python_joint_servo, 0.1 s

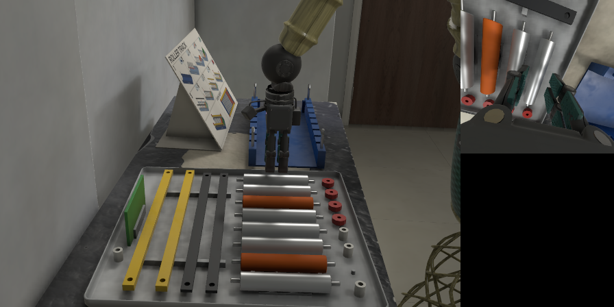R joints 154 -12 10 123 12 -30 7, 596 -80 836, 0 0 -100, -4 -100 0, 42. Torso joints 479. Base. Camera 720 989 1335, -1 -91 -41, -100 1 1
arm.servo_j([2.685, -0.216, 0.179, 2.139, 0.216, -0.519, 0.114])
arm.gripper.move(0.042)
torso.move(0.479)
base.move(0.000, 0.000, 0.000)

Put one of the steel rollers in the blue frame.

arm.servo_j([2.663, -0.217, 0.178, 2.142, 0.216, -0.495, 0.113])
